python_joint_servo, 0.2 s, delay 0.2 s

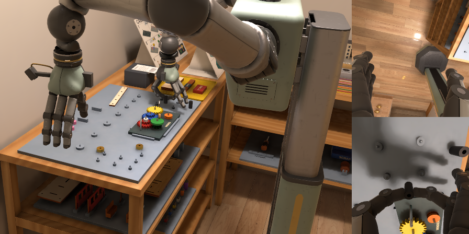R joints 95 76 -119 109 -67 -6 -50, 403 -441 54, -2 1 -100, -99 16 2, 10, tips 0 -17 128, 23 79 144, 0 11 130, -23 84 143. L joints 151 59 -142 114 -83 26 -137, 447 391 326, 0 0 -100, 0 -100 0, 126, tips 0 76 145, 23 -74 147, 0 -74 147, -23 -74 147. Torso joints 793. Base. Camera 48 1259 806, 16 -89 -43, -98 -21 6
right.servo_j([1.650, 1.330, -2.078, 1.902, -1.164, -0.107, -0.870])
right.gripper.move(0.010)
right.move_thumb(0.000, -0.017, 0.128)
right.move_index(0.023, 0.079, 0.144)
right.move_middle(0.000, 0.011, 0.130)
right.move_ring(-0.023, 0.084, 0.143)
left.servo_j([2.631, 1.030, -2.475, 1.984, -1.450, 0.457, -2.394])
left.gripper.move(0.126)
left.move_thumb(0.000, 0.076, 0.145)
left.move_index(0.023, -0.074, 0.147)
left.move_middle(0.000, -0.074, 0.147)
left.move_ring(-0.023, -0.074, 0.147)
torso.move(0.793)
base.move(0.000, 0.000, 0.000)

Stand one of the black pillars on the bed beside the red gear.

right.servo_j([1.738, 1.262, -1.997, 2.038, -1.314, -0.052, -0.510])
right.gripper.move(0.000)
right.move_thumb(0.000, -0.013, 0.126)
right.move_index(0.023, 0.078, 0.145)
right.move_middle(0.000, 0.003, 0.127)
right.move_ring(-0.023, 0.089, 0.140)
left.servo_j([2.631, 1.028, -2.475, 1.980, -1.451, 0.460, -2.397])
torso.move(0.792)
